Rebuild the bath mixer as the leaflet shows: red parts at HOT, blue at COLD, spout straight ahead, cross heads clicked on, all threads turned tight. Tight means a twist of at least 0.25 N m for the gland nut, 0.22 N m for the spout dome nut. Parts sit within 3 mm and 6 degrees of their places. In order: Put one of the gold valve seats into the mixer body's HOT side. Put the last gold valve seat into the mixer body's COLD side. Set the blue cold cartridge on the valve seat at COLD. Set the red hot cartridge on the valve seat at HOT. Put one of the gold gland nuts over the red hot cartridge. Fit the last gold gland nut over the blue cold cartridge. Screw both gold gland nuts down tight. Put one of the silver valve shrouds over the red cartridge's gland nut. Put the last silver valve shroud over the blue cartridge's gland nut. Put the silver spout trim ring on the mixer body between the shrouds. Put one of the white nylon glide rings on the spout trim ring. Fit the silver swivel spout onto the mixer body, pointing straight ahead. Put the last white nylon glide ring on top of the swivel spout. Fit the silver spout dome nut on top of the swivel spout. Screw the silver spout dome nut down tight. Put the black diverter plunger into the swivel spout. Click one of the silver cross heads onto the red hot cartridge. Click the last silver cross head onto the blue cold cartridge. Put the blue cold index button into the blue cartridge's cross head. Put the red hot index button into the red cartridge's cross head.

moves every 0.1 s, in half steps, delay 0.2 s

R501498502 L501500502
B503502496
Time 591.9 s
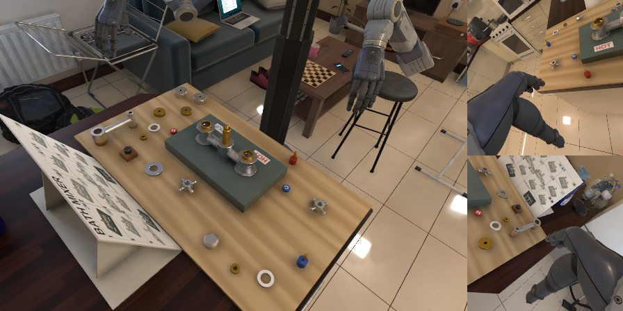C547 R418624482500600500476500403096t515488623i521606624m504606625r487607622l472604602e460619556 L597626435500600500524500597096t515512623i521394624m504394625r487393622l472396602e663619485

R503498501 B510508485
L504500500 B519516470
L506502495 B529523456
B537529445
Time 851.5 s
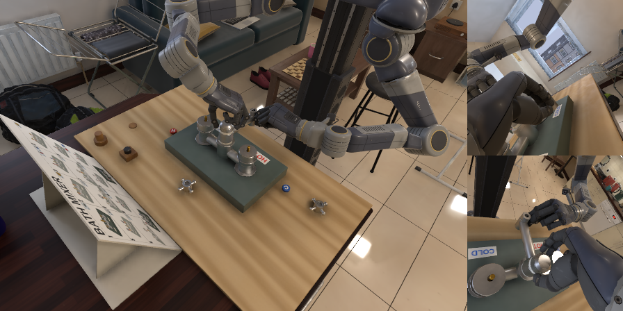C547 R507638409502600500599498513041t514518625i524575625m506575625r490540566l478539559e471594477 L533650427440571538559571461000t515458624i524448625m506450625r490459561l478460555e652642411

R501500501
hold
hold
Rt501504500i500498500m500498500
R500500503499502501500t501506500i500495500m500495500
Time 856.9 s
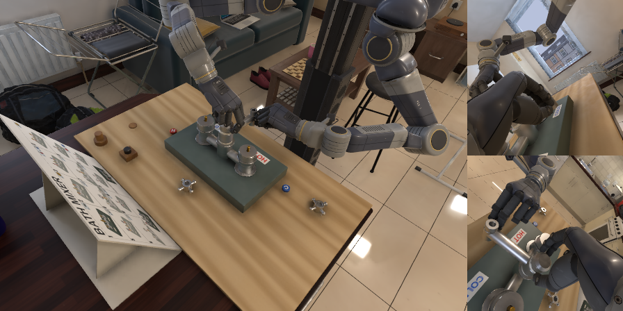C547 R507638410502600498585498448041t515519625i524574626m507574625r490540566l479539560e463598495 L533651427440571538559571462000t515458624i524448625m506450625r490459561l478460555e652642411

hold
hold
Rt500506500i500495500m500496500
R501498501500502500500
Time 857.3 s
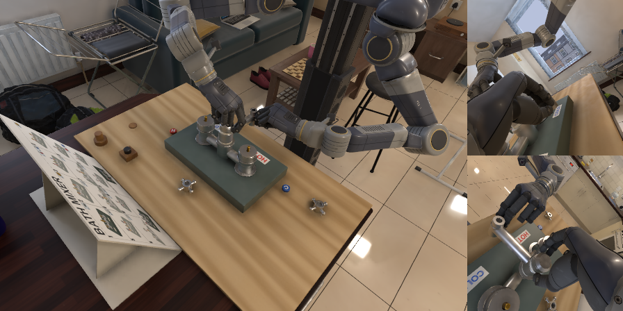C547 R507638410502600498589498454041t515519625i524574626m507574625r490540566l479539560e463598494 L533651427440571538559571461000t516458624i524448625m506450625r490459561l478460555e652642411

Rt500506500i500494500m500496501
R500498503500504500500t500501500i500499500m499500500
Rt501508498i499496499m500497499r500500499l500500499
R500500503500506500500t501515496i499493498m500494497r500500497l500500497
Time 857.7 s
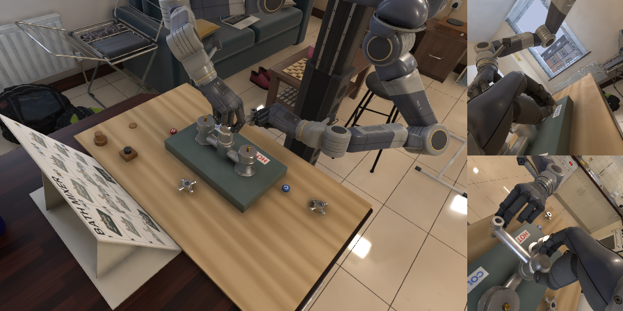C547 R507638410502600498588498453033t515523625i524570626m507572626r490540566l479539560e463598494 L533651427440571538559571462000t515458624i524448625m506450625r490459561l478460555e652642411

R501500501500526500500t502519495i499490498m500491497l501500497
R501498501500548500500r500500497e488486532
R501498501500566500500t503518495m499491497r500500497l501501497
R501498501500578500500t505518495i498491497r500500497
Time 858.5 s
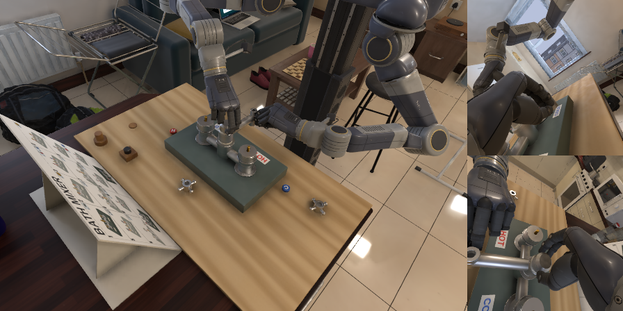C547 R507639410500600499537499407029t510526624i525569625m506570625r490540560l479540554e460590503 L533650427440571538559571461000t516458624i524448625m506450625r490459561l478460555e652642411

R497498500499586499500t510518495i497491498r500501498l500501498e514548453
R500498500499574499500
R504496502499556501500t513519495i497489498m500494499
R510496502499530501500m500497499r499501499l500501499
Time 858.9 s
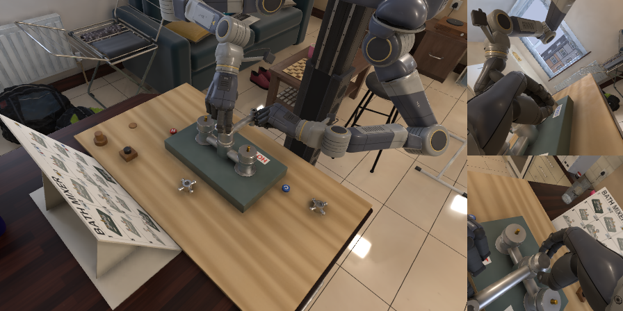C547 R506639409500600498478498403028t509526624i525570625m506568624r491540558l479540552e462594498 L533650427440571538559571461000t516458624i524448625m506451625r490459561l478460555e652642411

hold
R510498499
R510498499501500499500t514518495i498488497m500497500r500502499
hold
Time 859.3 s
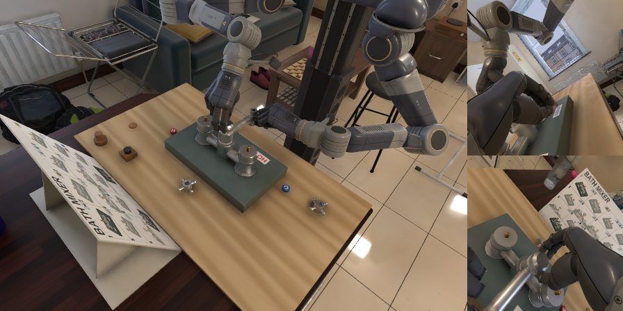C547 R506639410499600497460497409027t510526624i524570626m506567624r490541557l478541551e463594493 L533651427440571538559571462000t516458624i524448625m506451625r490459561l478460555e652642411

hold
Rt510512497i498492498m500498499
R510498499501496499500t502503500i500498500m500500499r500499500
R510498499501482499500t499499500i500501500m500501500
R507498499500466500500t498498500i500503500m500503500e492500526
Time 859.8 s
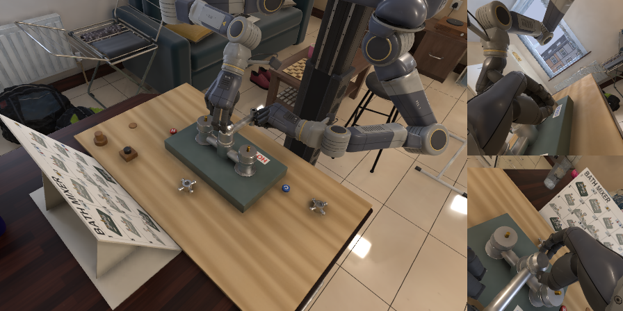C547 R506639410499600498459497409028t511526624i524570626m506566624r490543556l478541551e463593493 L533651427440571538559571462000t516458624i524448625m506451625r490459561l478460555e652642411

R506498500501450501500t500498500i500504500m500503500
R503498503503442500500t501496500i500505500m500504500r500500501l500500501
R500500503501448499500t503497500i500502500m501505501r500498503l501498503
R499498501499460499500t504497500m501505501r500499506l500499504
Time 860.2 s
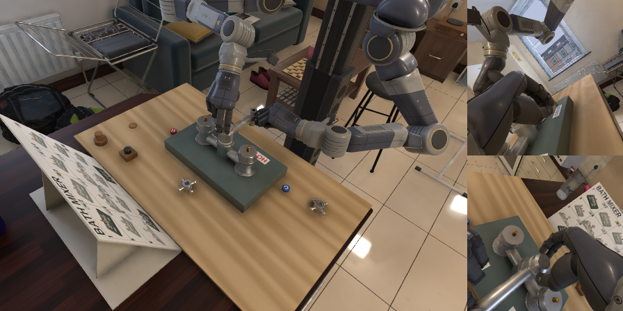C547 R507638409499600498482498402035t510522624i524573626m505570624r490542556l478541551e462593497 L533650427440570538559571462000t516458624i524448625m506450625r490459561l478460555e652642411

R499498501499476499500t503499500m501502501r500499504l501497504
R500500503500492500500t502500500l500499505
Rr500501504
Rt501500500
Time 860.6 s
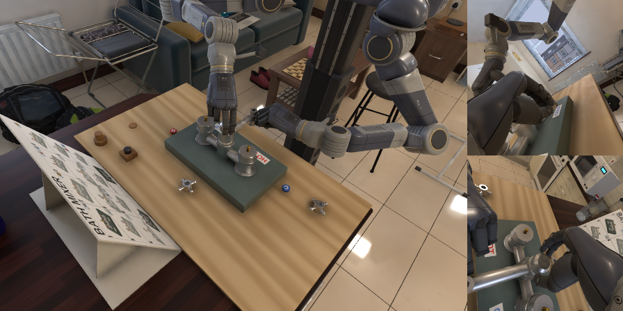C547 R507638409500600498513498401042t514518624i524575626m506576625r490540561l478540555e461596502 L533651427440571538559571462000t516458624i524448625m506450625r490459561l478460555e652642411

Rl501500502
Rr500500502
Rt500505500i500494500m500494500r500499501l500500501
R504498504r500499501
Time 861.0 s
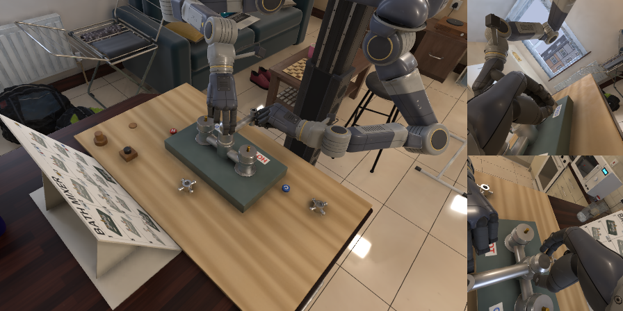C547 R507638409500600499513499401041t515519624i524575626m507575626r490541565l479539559e461596502 L533651427440571538559571461000t516458624i524448625m506450625r490459561l478460555e652642411

Ri500494500m500494500
Rt500501500i500498499m500499499
R503500503499506499500t501513497i499492498m500493497r500500499l501500499
R503498503499514499500t503527492i498486496m499486495r500500497l501500497e500490494
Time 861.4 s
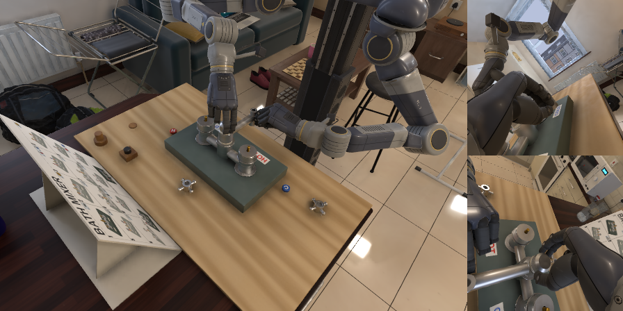C547 R507638409500600498513498401033t515522624i524571626m506571626r490540566l478539559e461596502 L533651427440571538559571462000t516458624i524448625m506450625r490459561l478460555e652642411

R503498503500524500500t505537486i498481494m499481493
R503498503500534500500r500500497l501500497
R500498503500538500500i497481494m499480492r500500497l501501497
R500498503500538500500t509536486
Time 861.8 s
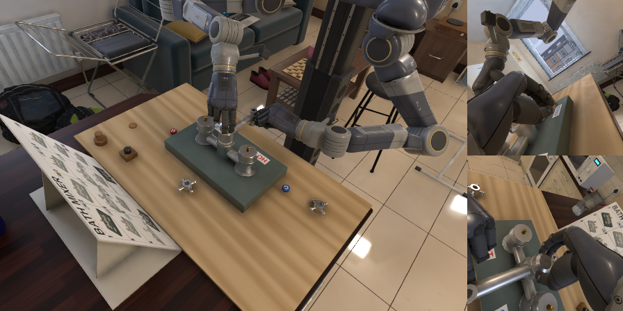C547 R508639410500600498499498400029t512525624i524568625m506570625r490540563l479539557e461595501 L533651427440571538559571462000t516458624i524448625m506450625r490459561l478460555e652643411

R498496504500540500500i497483495r500500497l500500498
R497496503501542501500t513536486m499479492r500500497l500500498e509486465
R497496503501542501500
R498496504500540500500t515535486r499501498l500501498
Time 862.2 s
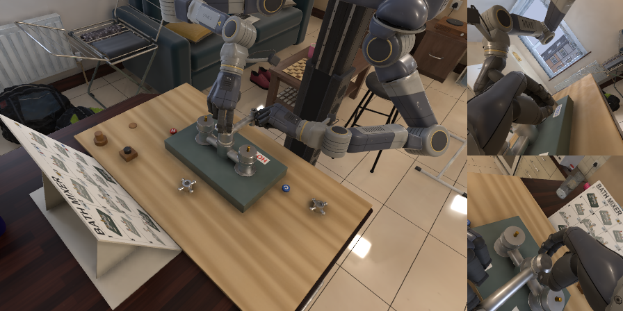C547 R508639409500600498471498404027t507526623i525566625m506570625r491540560l479539554e462594496 L533651427440570538559571462000t516458624i524448625m506450625r490459561l478460555e652642411

R498496504500536500500t516536485
R498496504500532500500
R498496504500522500500t517535485i495483494r500501499l500501499e508488479
hold
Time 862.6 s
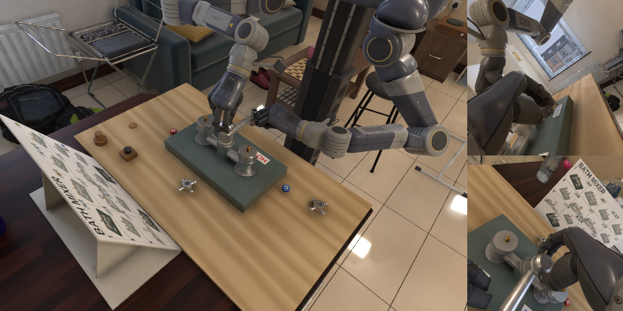C547 R508639409500600498447498415027t507526623i526566625m506570625r490541558l479540552e465592489 L533651427440570538559571462000t516458624i524448625m506450625r490459561l478460555e652642411

Rt519535485i495482494r500501499
R497496505503504500500
hold
R498496504500504500500t518536484i495481493r500501499l500501500
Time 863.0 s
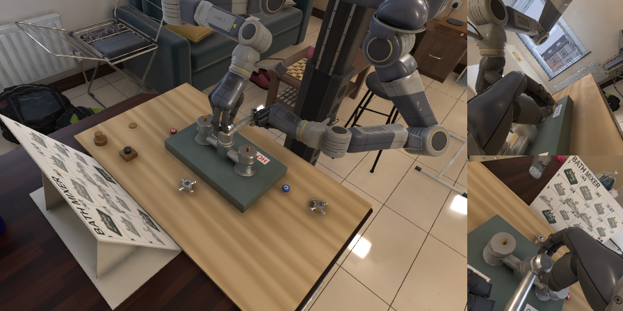C547 R508639409499600498442498419027t509526623i525567625m506570625r490542557l478541551e466591486 L533651427440570538559571462000t516458624i524448625m506450625r490459561l478460555e652642411

hold
hold
Rt509520494i498490497m500489496
Rt498500500i501500500m500499500r500499500l500499500
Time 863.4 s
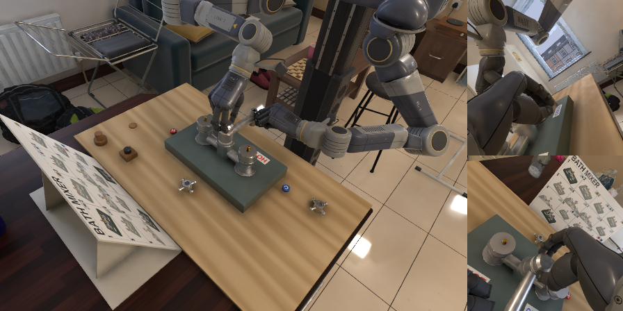C547 R508639409499600498441498419028t512525624i525567625m506570625r490543556l478542551e466591486 L533651427440570538559571462000t516458624i524448625m506451625r490459561l478460555e652642411

Rt498499500i501501500m500501500
Rt499498500i500503500m500503500
Rt499498500i499503500m500504500
Rt501493500i499506500m500507500r500499502l501500501
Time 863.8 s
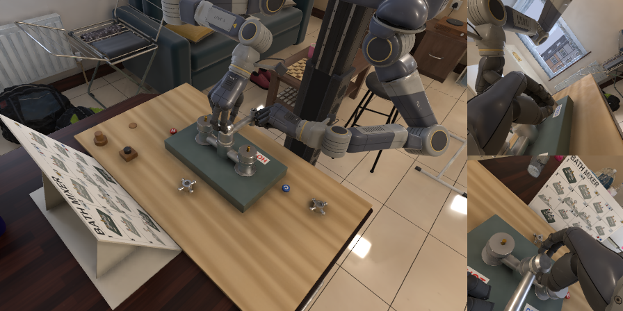C547 R507638409499600498440498420032t511523624i526569626m506571626r490542556l478541551e466591486 L533651427440570538559571462000t516458624i524448625m506450625r490459561l478460555e652642411

Rt503495500i498506500m500503500r500499504l501498505
Rt504497500i499503500m501500500r500499507l500499504
Rt503501501l500499503
Rr500500504l500500502
